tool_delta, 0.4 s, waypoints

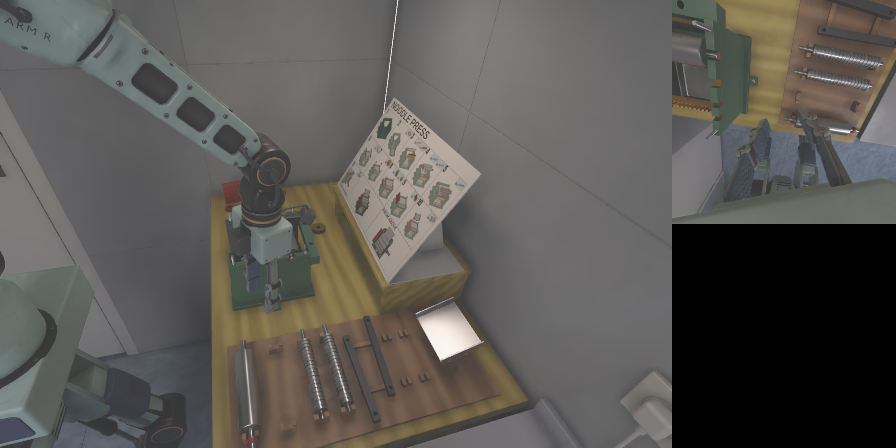R -121 534 461, -8 100 -2, 65 4 -76, 51. Base. Camera 700, 3 62 79, 100 -4 0

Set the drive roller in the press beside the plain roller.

R453550548502497425500 B500500500
